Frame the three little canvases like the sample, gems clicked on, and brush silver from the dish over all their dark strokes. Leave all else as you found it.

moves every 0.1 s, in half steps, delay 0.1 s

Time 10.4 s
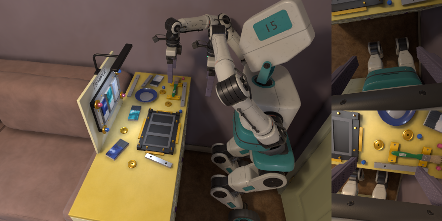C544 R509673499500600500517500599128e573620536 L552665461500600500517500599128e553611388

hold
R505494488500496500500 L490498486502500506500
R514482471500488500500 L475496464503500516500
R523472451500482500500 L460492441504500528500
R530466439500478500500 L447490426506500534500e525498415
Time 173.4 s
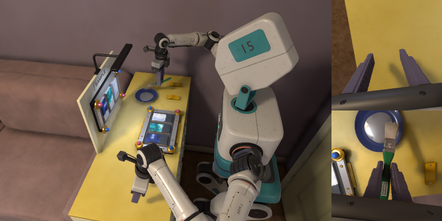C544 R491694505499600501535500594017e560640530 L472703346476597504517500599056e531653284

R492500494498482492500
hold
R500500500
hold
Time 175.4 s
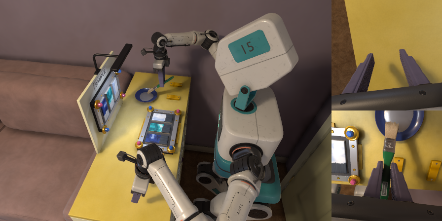C544 R497688492505600500523499597017e558636527 L472703346476597504517500599056e531653284

R521498402498496499500e479478473
R521500402498496501500e478476469
R521500402498496501500e475478466
R522500404498496499500e472480462
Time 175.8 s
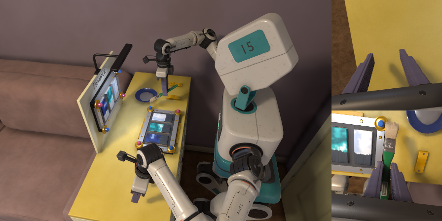C544 R502688470505600499520500598017e552631520 L472703346476597504517500599056e531653284

R522500404498496499500e471480458
R522500404498496501500e472480454
R522500404498496501500e472480448
R524500403498496501500e473480443
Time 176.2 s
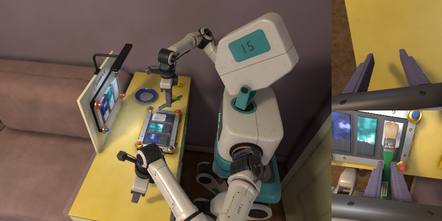C544 R506688449505600499517500599017e545626509 L472703346476597504517500599056e531653284

R521500402498496501500e472482440
R521500402498496499500e473484435
R520500406498496499500e476486434
R519506415e482490439
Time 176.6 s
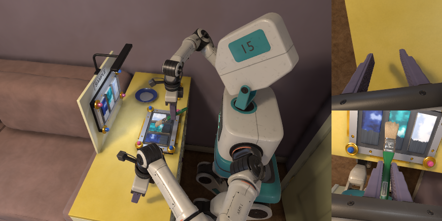C544 R511688427506600499514501599017e539622494 L472703346476597504517500599056e531653284

R516512428498498501500
R510526457
R502536487498498501500
R498526501
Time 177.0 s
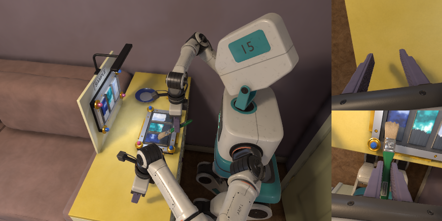C544 R514692414505600498512501599017e535623486 L472703346476597504517500599056e531653284

hold
hold
hold
R504508501
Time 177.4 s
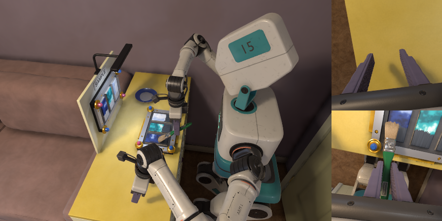C544 R513694414505600498512502599017e535624487 L472703346476597504517500599056e531653284

R509516502499500498500
R523512500
R534504496
R536502494
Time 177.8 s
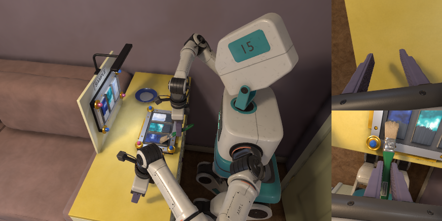C544 R518697414505600497512502599017e536624488 L472703346476597504517500599056e531653284

R530502495e508488498
R526502496
R521500500
R492490517503500497500
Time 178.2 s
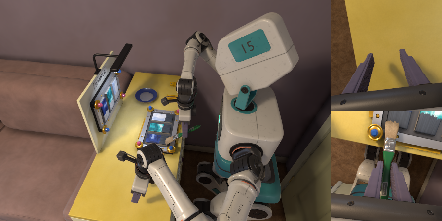C544 R524697413505600498512502599017e537621488 L472703346476597504517500599056e531653284

R464480534505502496500
R458496535506502498500
R471516527506500500500
R499516511
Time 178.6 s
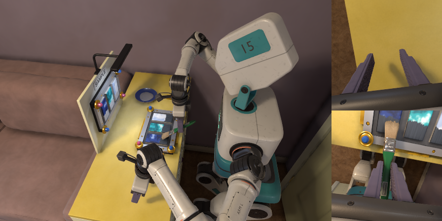C544 R517696420507600501513498599017e536624490 L472703346476597504517500599056e531653284

R527506498502500501500
R536504496
R532502495e510488497
R528502496
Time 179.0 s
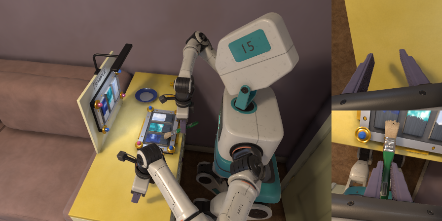C544 R523697420506600503513497599016e538622490 L472703346476597504517500599056e531653284

R524498495
R514484498497500497500
R500468506496500499500
R488458522496502501500
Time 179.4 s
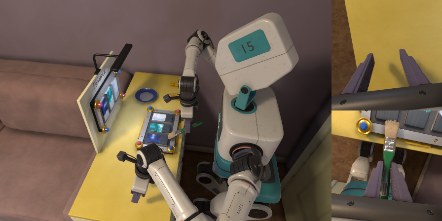C544 R525694420507600501513498599016e540621492 L472703346476597504517500599056e531653284

R481456541498504501500
R467470566499508498500
R455488588501510498500e523516562
R452498600501512498500e527518563
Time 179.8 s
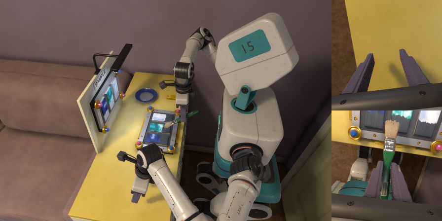C544 R519687434508600499518500598016e544623503 L472703346476597504517500599056e532653284

R452500600502512499500
R452500600502512499500
R452500600502512499500
R452500600502512499500
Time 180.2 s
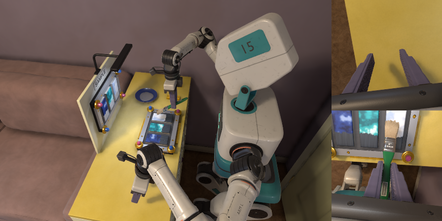C544 R508687456509600498527499596016e549629516 L472703346476597504517500598056e532653284

R452500598502512499500e520518534
R452500598500512500500e519514528
R452500598501512502500
R452500600502510499500
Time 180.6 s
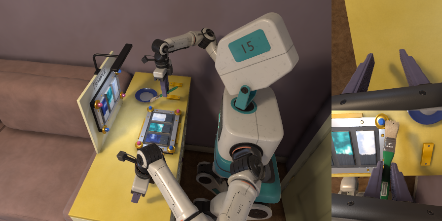C544 R498687478509600497536500593016e553633522 L472703346476597504517500599056e532653284

R454500597502510499500
R457504588502510499500
R463512573502510499500
R477526542
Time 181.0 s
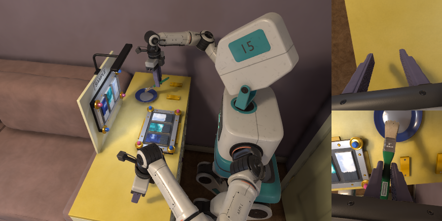C544 R489688498510599496543499590016e552638524 L472703346476597504517500599056e532653284

R493536512e504508507
R498524501
R499506498501500502500
hold
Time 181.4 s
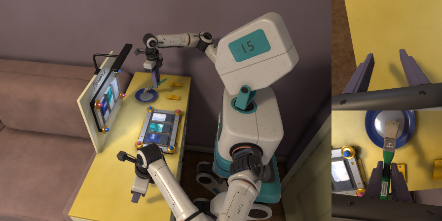C544 R488693500510599497544499590016e552639525 L472703346476597504517500599056e532653284

hold
R501524498
R501548498
R502546499
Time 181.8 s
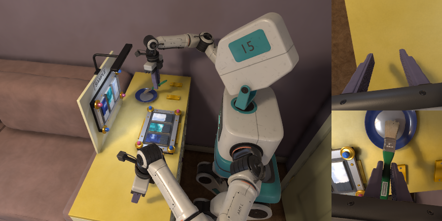C544 R488699500509600497544499590016e552641526 L472703346476597504517500599056e531653284

R504526499498500501500
R505512496
R509506495
R513504494
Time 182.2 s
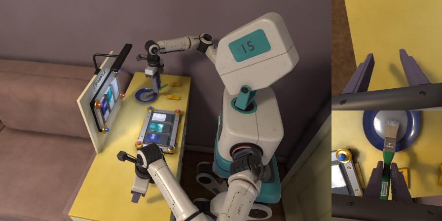C544 R490702499508600497544499590016e554643528 L472703346476597504517500599056e531653284

R515502494
R515502494
R514498492
R511474495
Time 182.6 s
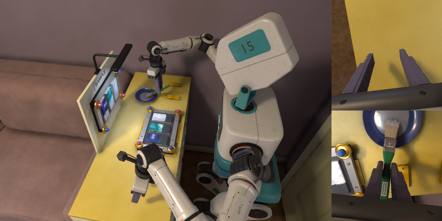C544 R493702498509600496544499590016e556643529 L472703346476597504517500599056e531653284

R507448494
R507438481500498500500e499470484
R510444464500496500500
R517462437500492500500
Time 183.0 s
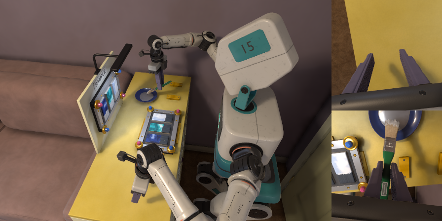C544 R494692494509600496543500590016e556639527 L472703346476597504517500599056e531653284

R523480410500488500500
R526492398500488500500e481478472
R526498396498488499500e478478469
R526500396496488499500e475480466
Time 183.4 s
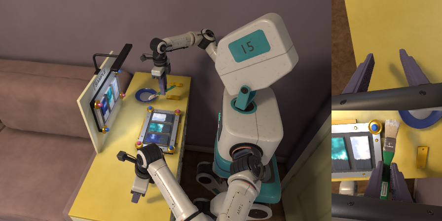C544 R500688472509600497534499594016e551632520 L472703346476597504517500599056e531653284

R526500396498488501500e474482460
R528500396498490501500e472482454
R528500396498488499500e471482450
R526500396498488499500e469482444
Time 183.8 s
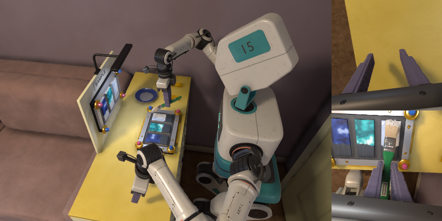C544 R505688448510599498525500597016e544628509 L472703346476597504517500599056e531653284

R526500396498488501500e472482440
R526500396498488501500e473484435
R526500398496488501500e476486432
R525506407496490501500
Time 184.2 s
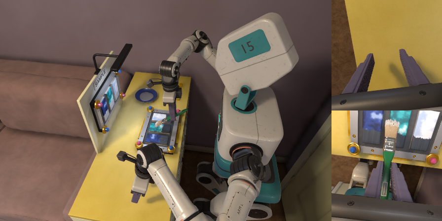C544 R511688425510600498516501599016e538624494 L472703346476597504517500599056e531653284

R521512423498492499500
R510526455
R502536487498498501500
R500526500
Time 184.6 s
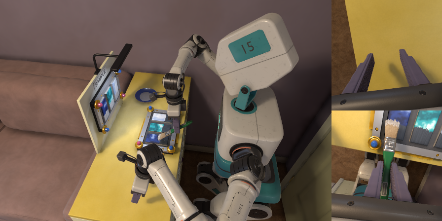C544 R514693414510599497512502599016e534625487 L472703346476597504517500599056e531653284

hold
hold
hold
R502508501501500498500
R507516502500500494500
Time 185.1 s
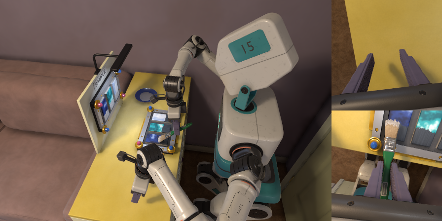C544 R514694414510599497512502599016e533626487 L472703346476597504517500599056e531653284

R521514500
R534506496e509490503
R536502494
R530502495
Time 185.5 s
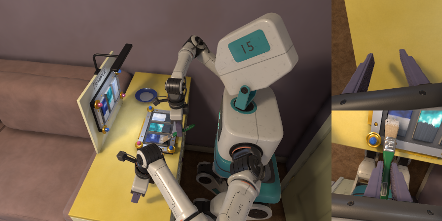C544 R519697414511599497512502599016e534625487 L472703346476597504517500599056e531653284

R526502496
R521500500
R494488516503500497500
R464480534506500498500
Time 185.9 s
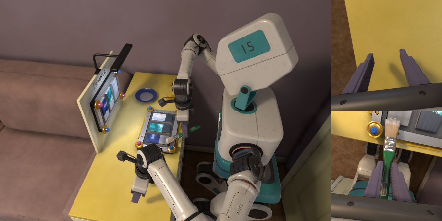C544 R524696414512599497512501599016e535625488 L472703346476597504517500599056e531653284

R458496535506500498500
R470516526506500500500
R499516511
R527506498502500501500e508488500
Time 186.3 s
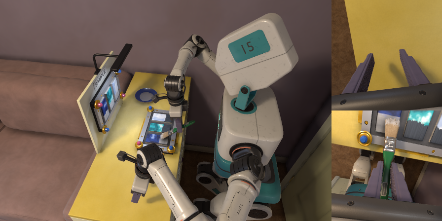C544 R517697420513599501512497599016e534626490 L472703346476597504517500599056e531653284

R536502496e510486499
R532502495e506492500
R526502496e502496501
R520500503499500496500e504498507
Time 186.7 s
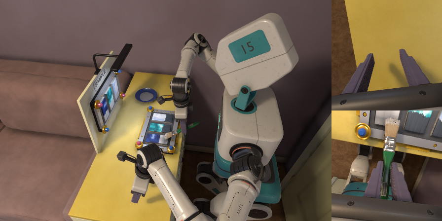C544 R523697419512599502512496599016e536624490 L472703346476597504517500599056e531653284

R494488531497500497500
R469480563496500499500
R463496565494500500500
R475516549494500500500
